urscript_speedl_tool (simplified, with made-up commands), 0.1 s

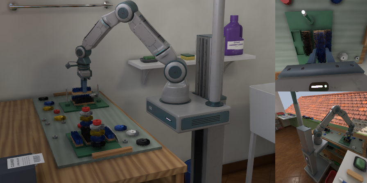R -316 485 1857, -6 100 8, -41 -10 91, 29. Base. Camera 1465, 0 26 97, 100 2 0

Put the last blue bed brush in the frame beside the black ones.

speedl(in_tool([0.044, -0.208, 0.001, -0.09, 0.02, 0.11]), a=5)
rq_move(255)
set_base([0.000, 0.000, 0.00])
